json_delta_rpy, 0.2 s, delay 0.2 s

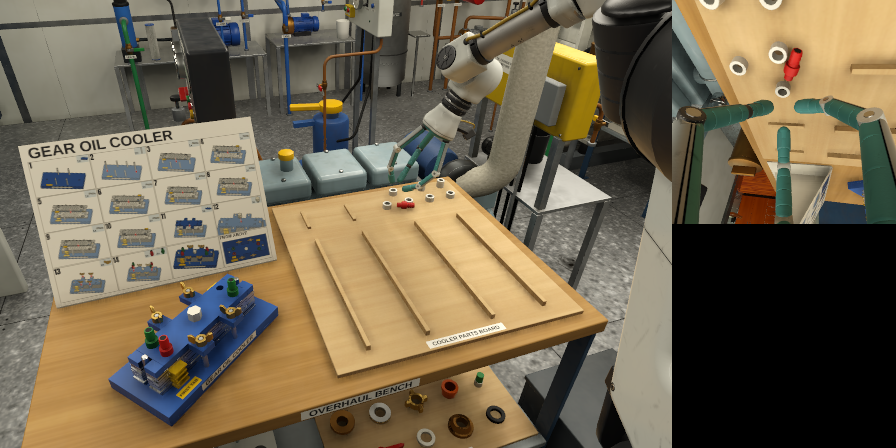R 204 -782 936, 47 5 -88, 12 99 12, 26, tips 0 -20 200, 17 10 200, -17 10 199. Base. Camera 244 213 1483, 9 -82 -56, -99 -12 1

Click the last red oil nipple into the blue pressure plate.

{"arm": {"position": {"x": 0.4, "y": 0.4, "z": -0.6}}}
